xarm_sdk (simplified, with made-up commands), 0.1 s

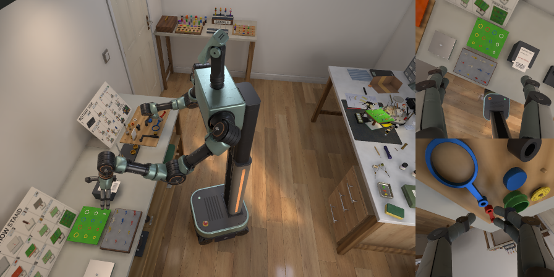R 364 -507 60, -29 -49 -82, 65 -73 20, 31, tips 0 -25 145, 12 24 147, -12 23 146. L 655 236 324, 29 0 -96, 0 -100 0, 126, tips 0 75 145, 12 -74 147, -12 -74 147. Base. Camera 324 923 1384, -16 -64 -75, -97 24 0
right.set_servo_cartesian([364.2, -507.1, 59.7, 166.1, 32.0, 34.3])
right.set_gripper_position(210)
right.move_thumb(0.0, -24.8, 145.4)
right.move_index(11.5, 23.7, 146.9)
right.move_middle(-11.5, 23.2, 146.3)
left.set_servo_cartesian([654.8, 236.3, 323.7, -180.0, -17.1, 0.0])
left.set_gripper_position(850)
left.move_thumb(0.0, 75.1, 145.4)
left.move_index(11.5, -74.1, 146.5)
left.move_middle(-11.5, -74.1, 146.5)
base.move(0.0, 0.0, 0.0)

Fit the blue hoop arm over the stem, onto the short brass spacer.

right.set_servo_cartesian([358.6, -516.4, 57.4, 166.1, 32.0, 30.4])
right.set_gripper_position(212)
right.move_thumb(0.0, -24.2, 145.3)
right.move_index(11.5, 23.8, 146.8)
right.move_middle(-11.5, 23.6, 146.1)
left.set_servo_cartesian([654.5, 236.7, 323.7, -180.0, -17.1, 0.0])
base.move(0.1, 0.1, 0.0)
